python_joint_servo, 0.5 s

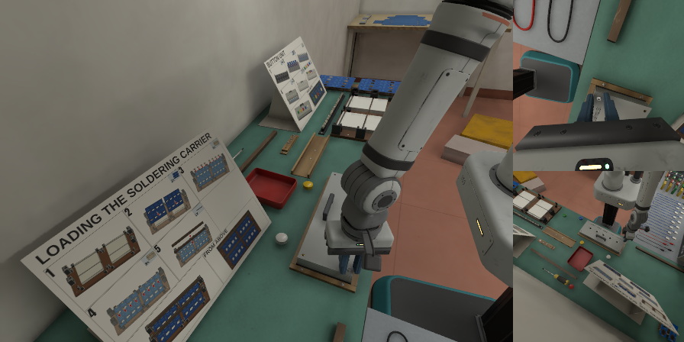R joints -35 36 124 0 20 -72, 410 246 850, 0 0 -100, 95 30 0, 18. Torso joints 539. Base. Camera 451 613 1370, 30 -73 -61, -94 -33 -6
arm.servo_j([-0.615, 0.633, 2.164, -0.006, 0.346, -1.256])
arm.gripper.move(0.018)
torso.move(0.539)
base.move(0.000, 0.000, 0.000)

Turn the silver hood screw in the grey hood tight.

arm.servo_j([-0.614, 0.633, 2.165, -0.005, 0.344, -2.354])
